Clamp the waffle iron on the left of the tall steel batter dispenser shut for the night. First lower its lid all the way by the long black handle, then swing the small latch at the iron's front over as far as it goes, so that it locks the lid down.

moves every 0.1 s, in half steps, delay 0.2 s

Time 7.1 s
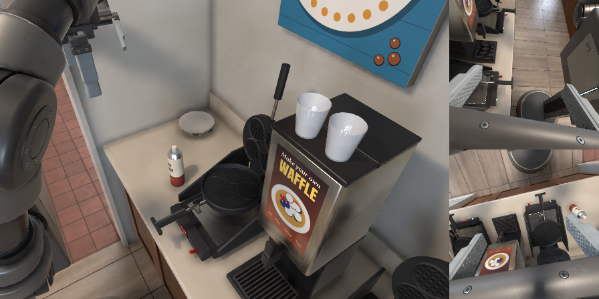C542 R447571363500600500444500583110e453544298 L428593431535564431410503457110e357590501

hold
R506500505498506507500
R515502514495516516496
R529504528490530530500
R538506541485544544497
R545508557485554556500
R544508569485562566497
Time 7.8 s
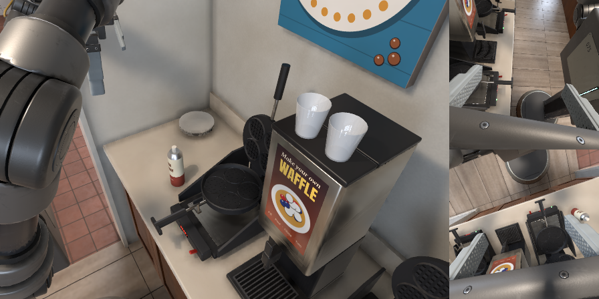C542 R451571367483598495460497592103e463548303 L428593431535564431410504457110e357590501

R543508581487568567500
R543508591489572566496
R545508604494578559500
R553512615497584552496
R563518625499588543500
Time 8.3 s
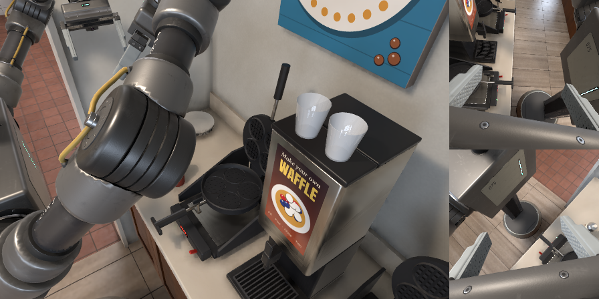C542 R462574387435575510517501599096e485563312 L429593431535564431410503457110e357590501

R574524627499588533497
R583532625497588522500
R592538621495588514496
R599542613496588505500
R605546604496588501497
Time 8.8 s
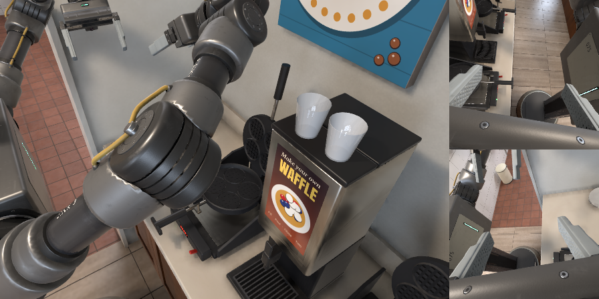C542 R480580417441559556576516563085e488567315 L428593431535564431410504457110e357590501

R612550594495588496500
R616554586495588494496
R622556576496586491500e477492560
R626560568496588488496e483504575
R629564559496588485500e486516588
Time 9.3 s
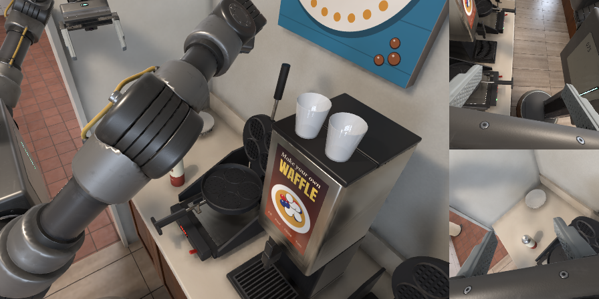C542 R510595441498563578598516490074e482563325 L428593431535564431410504457110e357590501

R628566552497590482500e479522606
R618566542499588478500e474532616
R601558535502580476496e474544619
R576546525505566476500e476550608
R553530518506550481500
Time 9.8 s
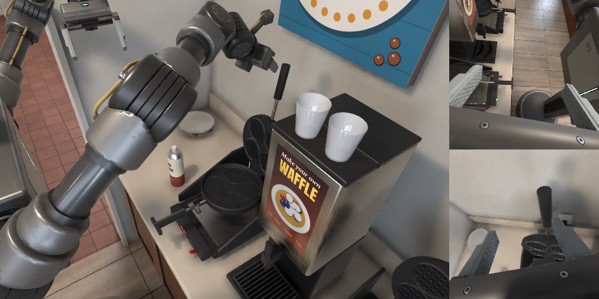C542 R537609451551561561574504433070e478570350 L428593431535564431410503457110e357590501

R530516510505530486500
R512502503503514490500
R502496499
hold
hold
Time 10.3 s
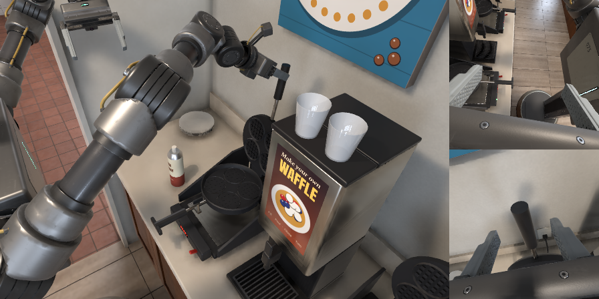C542 R544614453570553548556500417070e475576361 L428593431535564431410503457110e357590501

hold
hold
R500500503
hold
R500498500
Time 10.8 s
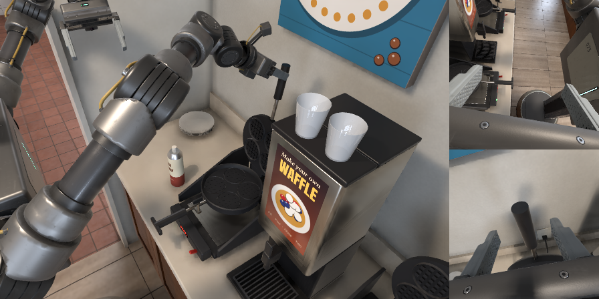C542 R544613453570553548556500417070e475576362 L428593431535564431410503457110e357590501

hold
hold
hold
R517514512500500500482e510526517
R534526522500502500474e513548535
R546536531
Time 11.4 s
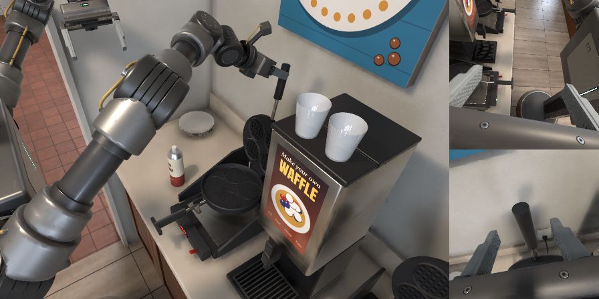C542 R544613454570553548556500417070e475578363 L428593431535564431410504457110e357590501

R546532531500500500486
R532526523
R521516514500500500486
Re500524513
hold
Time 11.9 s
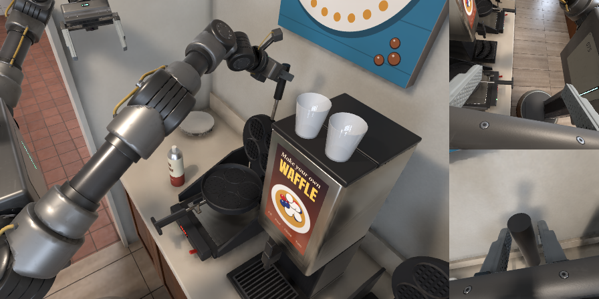C542 R553621460570554547556500417030e476590372 L429593431535564431410503457110e357590501

hold
R500502500500500500497
R486500491498500504500
R469500478495500506500
R441500461491500514500
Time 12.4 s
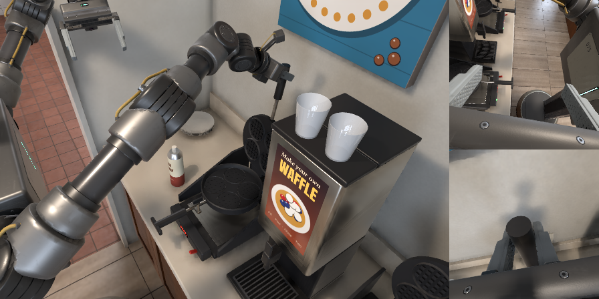C542 R554621460570553547556500417026e476591372 L428593431535564431410504457110e357590501

R421502447487498520500
R398508434484498525500
R388516426484500525500
R381524421482500526500
R383532423482500526500e501456444
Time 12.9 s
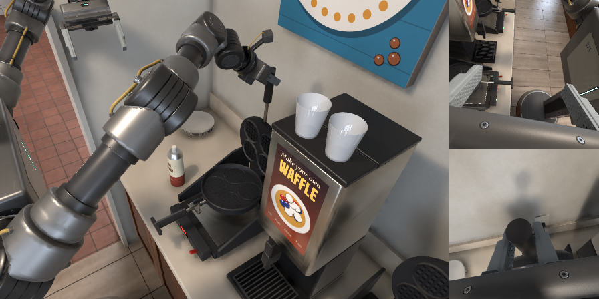C542 R537621449562566542556500417025e478577359 L428593431535564431410504457110e357590501

R387542425482500526500e497462450
R387550425484500525500e492462456
R388560426484500525500e499474461
R390568430484500525500e497480470
R397576432484500525500e499486478
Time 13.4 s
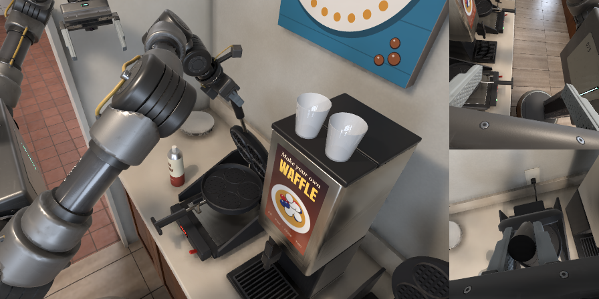C542 R510630430549580533556500417025e478568346 L428593431535564431410503457110e357590501

R399584435484500525507e504496485
R406590440486500521500
R410598443489500518500
R419604448490500517500
R424612452491500514500
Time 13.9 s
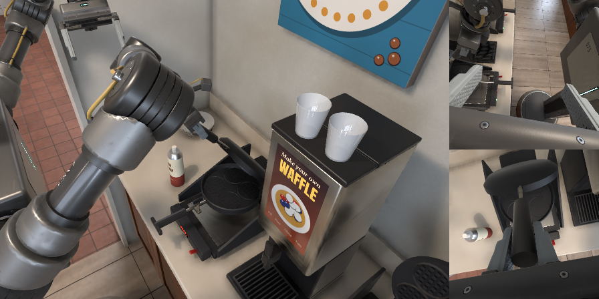C542 R487649414536590524556499417026e480568343 L428593431535564431410504457110e357590501

R432616459492500513500e520546540
R439620461493500510506
R445624466494500509500
R451628471494500509500
R460630477496500508500
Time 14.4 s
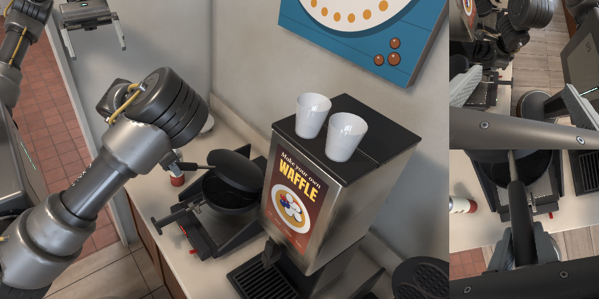C542 R470675403528594518556500417025e485580353 L428593430535564431410504457110e357590501

R468630481498500507500
R476622488
R484608492498500504500
R490586497
R494568499
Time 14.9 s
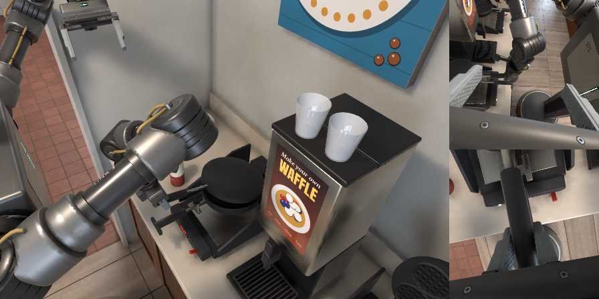C542 R462706398524596516556500417025e488604368 L428593431535564431410504457110e357590501

R496550501
R498536501
R498518501
hold
hold
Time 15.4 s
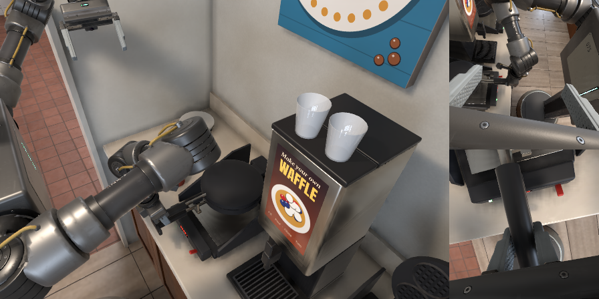C542 R461719397524596516556500417026e489614370 L428593430535564431410504457110e357590501

hold
R498508501498500501517
hold
hold
hold
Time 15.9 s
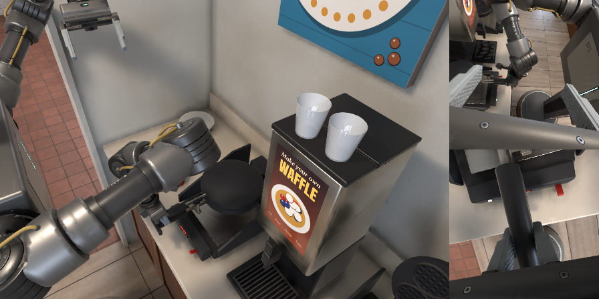C542 R461719397523596516556500417030e489615371 L428593430535564431410504457110e357590501

hold
hold
R502484499
R504460502
R515434506
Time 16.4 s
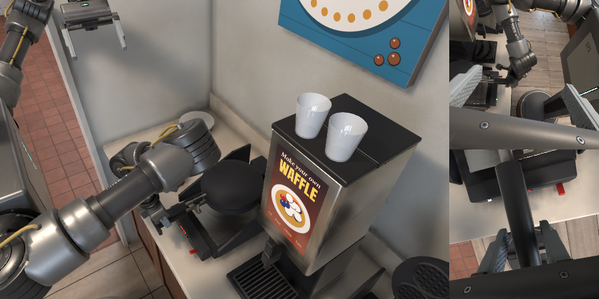C542 R461719397523596515556500417043e489615371 L428593431535564431410504457110e357590501

R532414513500500503500
R556416521498500504500
R577428530496500505500
R587454533495500506489e527472442
R589476536496500505500e524488455
